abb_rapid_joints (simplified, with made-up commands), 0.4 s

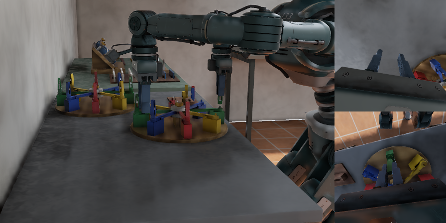R joints 91 40 -93 134 -91 88 83, 297 -111 127, 0 0 -100, -20 98 0, 12. L joints 97 51 -94 85 -86 92 -131, 520 303 170, 1 0 -100, 24 -97 0, 40. Torso joints 368. Base. Camera 406 1376 427, 5 -97 -24, -100 -5 0
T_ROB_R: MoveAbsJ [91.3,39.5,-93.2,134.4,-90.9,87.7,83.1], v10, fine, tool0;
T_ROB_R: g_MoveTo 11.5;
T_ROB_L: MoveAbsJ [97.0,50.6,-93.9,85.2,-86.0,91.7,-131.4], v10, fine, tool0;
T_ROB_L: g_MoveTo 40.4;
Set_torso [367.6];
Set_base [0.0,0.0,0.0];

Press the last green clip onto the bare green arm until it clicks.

T_ROB_R: MoveAbsJ [90.1,39.3,-94.2,134.3,-92.9,87.1,83.4], v30, fine, tool0;
T_ROB_R: g_MoveTo 0.0;
